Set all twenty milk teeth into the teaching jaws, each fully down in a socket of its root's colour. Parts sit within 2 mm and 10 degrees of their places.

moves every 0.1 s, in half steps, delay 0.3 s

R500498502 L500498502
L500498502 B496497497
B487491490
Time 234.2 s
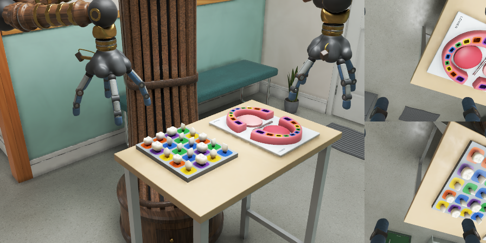C526 R448616518500600500595500531195t500390679i609500679m500609679r391500679e356553567 L613610529500600500405500469196t500610679i610500679m500390679r390500679e641551630

B474483481
B463475473
B456470467
B453469465
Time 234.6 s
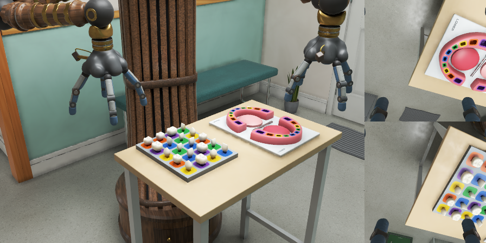C526 R439616523499600501596501528195t500390679i609500679m500609679r391500679e347553575 L605612529499600500404499472196t500610679i610500679m500390679r390500679e634551629

B455471466
B462475471
B472482479
B484490488
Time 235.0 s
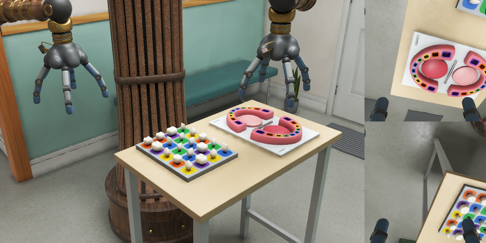C526 R402616545500600500598500518195t500390679i609500679m500609679r391500679e318553606 L567609534500600500402500482196t500610679i610500679m500390679r390500679e609551629

hold
hold
hold
hold
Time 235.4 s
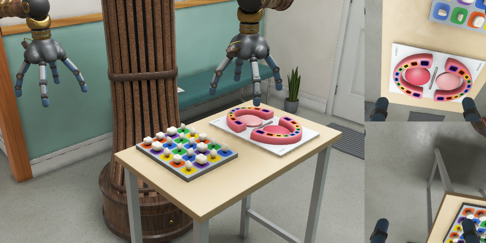C526 R389616555501600500599499514195t500390679i609500679m500609679r391500679e308553618 L554610536500600500401500486196t500610679i610500679m500390679r390500679e599551630

hold
hold
hold
hold
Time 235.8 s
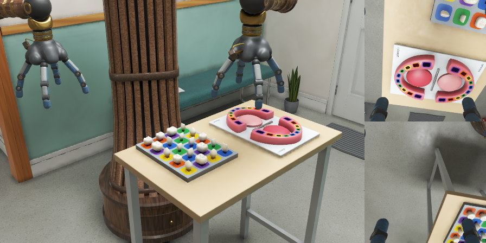C526 R390616553500600500599500514195t500390679i609500679m500609679r391500679e308553618 L555611535500600500401500486196t500610679i610500679m500390679r390500679e599551629

hold
hold
Li502500499r498500499
Li510500496r490500496
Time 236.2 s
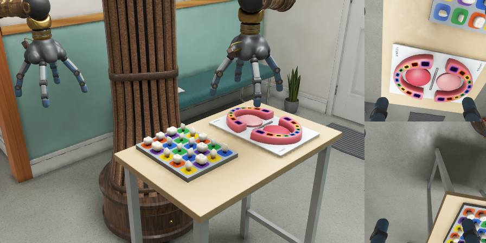C526 R390616554500600500599500514195t500390679i609500679m500609679r391500679e307553618 L554611535500600500401500486196t500610679i610500679m500390679r390500679e599551630

Li517500492r483500492
Li524500487r476500487
Li523500486r477500486
Li519500487r481500487
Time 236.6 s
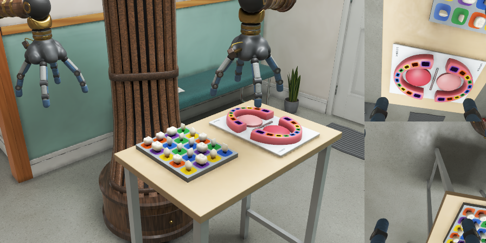C526 R390616554500600500599500514195t500390679i609500679m500609679r391500679e307553618 L554610536500600500401500486196t500610679i619500675m500390679r381500675e599551630

hold
Li506500495r494500495
hold
R499498504 L497498504500502500500t500495500m500505500
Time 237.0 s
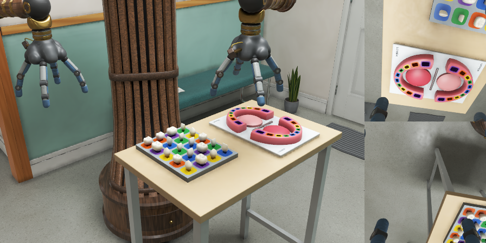C526 R390616554500600500599500514195t500390679i609500679m500609679r391500679e307553618 L554610535500600500401500486196t500610679i642500661m500390679r358500661e599551630

R495498505 L491498507500508500500t500490500m500511500
R491498507 L479500513500514500500t500488500m500512500
R489498507 L462500519500516500500t500490500m500511500
R489498507 L450502522500518500500t500493500m500511500
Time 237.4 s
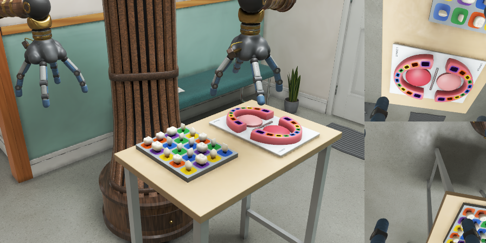C526 R389616554500600500599500514195t500390679i609500679m500609679r391500679e307553619 L553610536500600500401500489189t500604679i646500658m500396679r354500658e599551630

R489500507 L449504525500520500500t500495500m500511500
R491500507 L451508524500520500500t500495500m500511500e491504491
R493498509 L451510524500518500500t500494500m500511500e488502487
R493498509 L451512524500518502500t500493500m500511500e486508488
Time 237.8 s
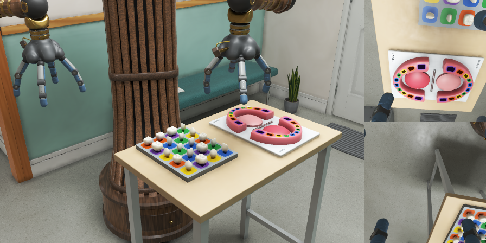C526 R387616555500600500599500514195t500390679i609500679m500609679r391500679e306553621 L543611540500600500400500503163t500593679i646500658m500411679r354500658e598552629

R491498507 L450514522500520502500t500492500m500511500
R491498507 L452516522500520500500t500492500m500511500
R491498507 L453518524500520500500t500492500m500512500
R491498507 L453520524500520502500t500492500m500512500
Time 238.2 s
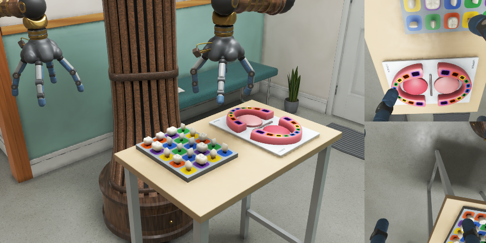C526 R385616557500600500599500514195t500390679i609500679m500609679r391500679e304553623 L532614545500600500402500518141t500585679i646500658m500424679r354500658e596554627

R491498509 L454522522500518502500t500492500m500512500e484512488
R491498509 L456526522500518500500t500492500m500512500e482512486
R491498507 L458528521500520500500t500490500m500512500e480516486
R491498507 L460530519500520502500t500489500m500513500e482514488
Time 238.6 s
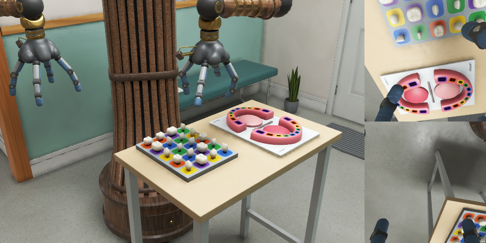C526 R382616558500600500599500514195t500390679i609500679m500609679r391500679e303553625 L522619549500600500405500532117t500574679i646500658m500438679r354500658e593557625

R491498507 L462532519500518502500t500488500m500513500
R493498507 L464534519500518500500t500488500m500513500
R493498507 L466538518500520500500t500487500m500513500
R493498507 L468542518500520500500t500487500m500513500
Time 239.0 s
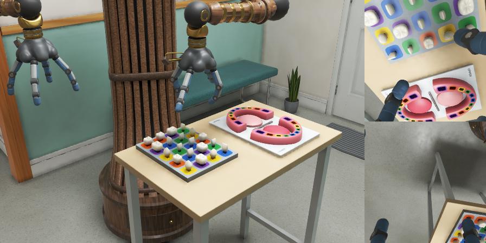C526 R380616559500600500599500514195t500390679i609500679m500609679r391500679e301553628 L512626553500600500411500546089t500561679i646500658m500453679r354500658e590560623

R491498509 L472544516500518500500t500487499m500513499
R493498507 L475546513500518500500t500487499m500514499e485516494
R499498504 L479548513500520502500t500487500m500513500
L483550510500520502500t500489500m500505500
